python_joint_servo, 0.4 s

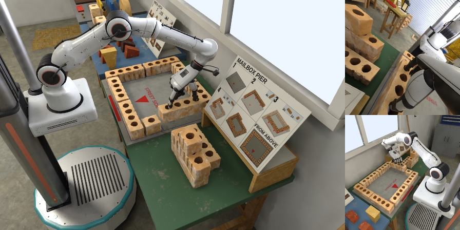R joints 14 54 62 -52 124 124, 603 -185 133, 0 0 -100, -100 0 0, 81, tips 22 -2 177, 21 136 178, 9 64 89, -14 61 79, -31 59 72. Torso joints 498. Base. Camera 167 -1084 961, 29 68 -67, 92 -40 -1
arm.servo_j([0.237, 0.948, 1.086, -0.900, 2.164, 2.171])
arm.gripper.move(0.081)
arm.move_thumb(0.022, -0.002, 0.177)
arm.move_index(0.021, 0.136, 0.178)
arm.move_middle(0.009, 0.064, 0.089)
arm.move_ring(-0.014, 0.061, 0.079)
arm.move_little(-0.031, 0.059, 0.072)
torso.move(0.498)
base.move(0.000, 0.000, 0.000)

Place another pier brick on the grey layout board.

arm.servo_j([0.235, 1.002, 1.097, -0.838, 2.058, 2.243])
arm.gripper.move(0.066)
arm.move_thumb(0.022, 0.027, 0.178)
arm.move_index(0.022, 0.107, 0.180)
arm.move_ring(-0.014, 0.062, 0.079)
